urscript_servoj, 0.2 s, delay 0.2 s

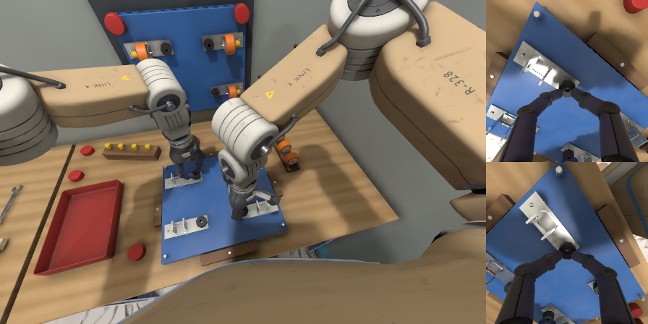R joints 106 -4 -115 114 -60 4 65, 272 -64 68, 0 0 -100, -76 65 0, 13, tips 0 -15 146, 0 15 147. L joints 96 -7 -112 64 -72 15 -69, 430 60 68, -1 0 -100, 63 -78 0, 13, tips 0 15 146, 0 -15 147. Torso joints 516. Base. Camera 92 -18 555, 56 -14 -81, -25 -97 0
servoj([1.8499, -0.0667, -2.0134, 1.9870, -1.0516, 0.0624, 1.1431]) # right
rq_move(229) # right
set_thumb([0.000, -0.015, 0.146]) # right
set_index([0.000, 0.015, 0.147]) # right
servoj([1.6835, -0.1157, -1.9513, 1.1092, -1.2548, 0.2602, -1.2128]) # left
rq_move(229) # left
set_thumb([0.000, 0.015, 0.146]) # left
set_index([0.000, -0.015, 0.147]) # left
set_torso([0.516])
set_base([0.000, 0.000, 0.0000])

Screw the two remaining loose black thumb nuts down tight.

servoj([1.9107, -0.1119, -2.1082, 1.9904, -0.9295, 0.0787, 0.1887]) # right
rq_move(230) # right
set_thumb([0.000, -0.015, 0.147]) # right
servoj([1.6607, -0.1105, -1.9379, 1.1040, -1.2559, 0.2325, -0.2491]) # left
set_thumb([0.000, 0.015, 0.147]) # left
set_index([0.000, -0.014, 0.147]) # left
set_torso([0.521])
set_base([0.000, 0.000, 0.0001])
